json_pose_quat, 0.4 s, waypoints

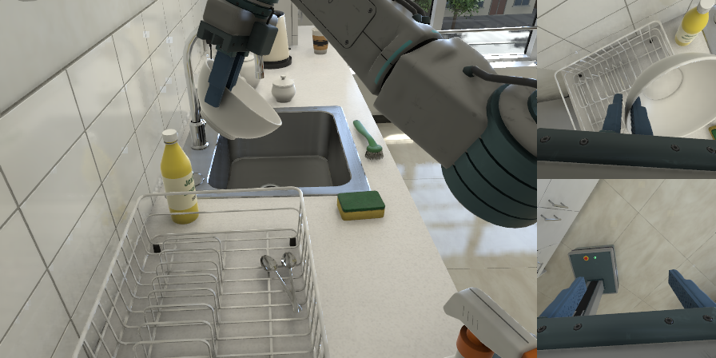R 450 -377 1277, 0 0 -100, 0 -100 0, 110. L 480 682 1279, 22 33 -92, 33 -91 -24, 11. Camera 43 1000 1487, 61 -57 -55, -70 -71 -4
{"right": {"position": [0.450, -0.377, 1.277], "rotation": [0.001, 1.000, 0.000, -0.001], "gripper": 0.110}, "left": {"position": [0.480, 0.682, 1.279], "rotation": [0.147, -0.968, -0.149, -0.137], "gripper": 0.011}}

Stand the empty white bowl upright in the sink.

{"right": {"position": [0.451, -0.377, 1.277], "rotation": [0.000, 1.000, 0.000, 0.000]}, "left": {"position": [0.602, 0.582, 1.209], "rotation": [-0.075, -0.966, -0.156, -0.190], "gripper": 0.000}}
